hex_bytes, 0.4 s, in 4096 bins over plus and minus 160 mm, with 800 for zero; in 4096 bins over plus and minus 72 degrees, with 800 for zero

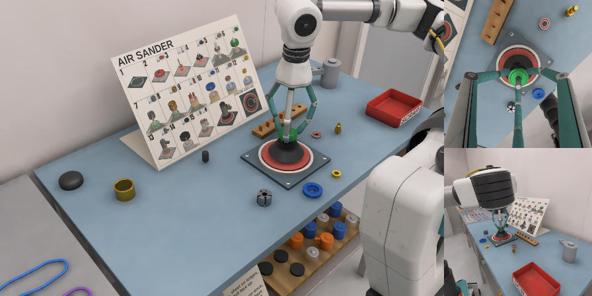R 161 613 841, 0 100 0, 71 0 -70, 42, tips 0 -26 199, 25 14 199, -24 15 199. Base. Camera 705, -1 62 79, 100 1 0

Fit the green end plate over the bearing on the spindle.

8087FB871800800800D79800800800800800800800800800800800800
